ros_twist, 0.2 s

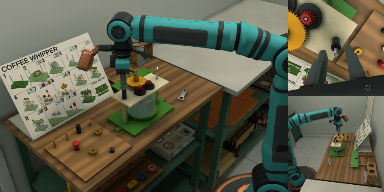R 504 427 200, 0 0 -100, -84 55 0, 30. Base. Camera -349 951 847, 66 -48 -58, -58 -81 0

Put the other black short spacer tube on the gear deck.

twist: {linear: {x: 0.015, y: 0.045, z: 0.122}, angular: {x: 0.00, y: 0.00, z: 0.00}}
gripper: {position: 0.034}
cmd_vel: {linear: {x: 0.000, y: 0.000}, angular: {z: 0.00}}
